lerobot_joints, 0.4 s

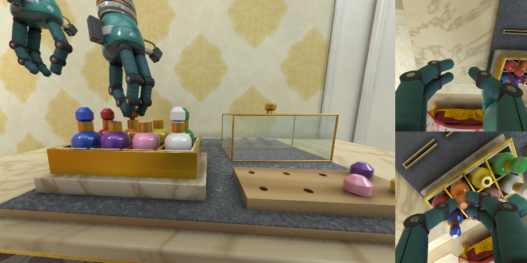R joints 147 16 -88 72 -60 90 24, 417 154 928, -4 -9 -100, -49 -86 9, 10, tips 0 -14 144, 12 14 146, -12 13 146. L joints 145 98 -90 99 -67 106 -56, 465 373 1021, 1 -1 -100, 0 -100 1, 22, tips 0 20 145, 12 -19 146, -12 -19 147. Torso joints 338. Base. Head 5 8. Camera 181 8 918, 99 9 -14, 9 -100 0
{"right_j1.pos": 147.4, "right_j2.pos": 16.4, "right_j3.pos": -88.4, "right_j4.pos": 72.1, "right_j5.pos": -60.2, "right_j6.pos": 89.7, "right_j7.pos": 23.8, "right_grip.pos": 8, "right_thumb_x.pos": 0.0, "right_thumb_y.pos": -13.6, "right_thumb_z.pos": 144.4, "right_index_x.pos": 11.5, "right_index_y.pos": 14.3, "right_index_z.pos": 146.2, "right_middle_x.pos": -11.5, "right_middle_y.pos": 12.7, "right_middle_z.pos": 146.3, "left_j1.pos": 144.9, "left_j2.pos": 97.6, "left_j3.pos": -89.5, "left_j4.pos": 99.4, "left_j5.pos": -67.4, "left_j6.pos": 106.2, "left_j7.pos": -55.9, "left_grip.pos": 17, "left_thumb_x.pos": 0.0, "left_thumb_y.pos": 20.0, "left_thumb_z.pos": 145.4, "left_index_x.pos": 11.5, "left_index_y.pos": -19.0, "left_index_z.pos": 146.4, "left_middle_x.pos": -11.5, "left_middle_y.pos": -19.2, "left_middle_z.pos": 146.8, "t1.pos": 337.7, "forward.pos": 0.0, "left.pos": 0.0, "turn_left.pos": 0.0, "pan.pos": 5.0, "tilt.pos": 8.0}

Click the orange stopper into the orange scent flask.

{"right_j1.pos": 146.0, "right_j2.pos": 16.0, "right_j3.pos": -89.1, "right_j4.pos": 72.9, "right_j5.pos": -61.2, "right_j6.pos": 88.2, "right_j7.pos": 24.2, "right_grip.pos": 0, "right_thumb_x.pos": 0.0, "right_thumb_y.pos": 17.0, "right_thumb_z.pos": 125.7, "right_index_x.pos": 11.5, "right_index_y.pos": -11.7, "right_index_z.pos": 133.3, "right_middle_x.pos": -11.5, "right_middle_y.pos": -12.3, "right_middle_z.pos": 133.3, "left_j1.pos": 144.8, "left_j2.pos": 97.5, "left_j3.pos": -89.6, "left_j4.pos": 99.1, "left_j5.pos": -67.4, "left_j6.pos": 106.2, "left_j7.pos": -56.1, "left_grip.pos": 18, "left_thumb_x.pos": 0.0, "left_thumb_y.pos": 19.2, "left_thumb_z.pos": 145.3, "left_index_x.pos": 11.5, "left_index_y.pos": -19.5, "left_index_z.pos": 146.3, "left_middle_x.pos": -11.5, "left_middle_y.pos": -19.3, "left_middle_z.pos": 146.8, "t1.pos": 337.4, "forward.pos": 0.0, "left.pos": -0.1, "turn_left.pos": 0.0, "pan.pos": 4.9, "tilt.pos": 8.0}
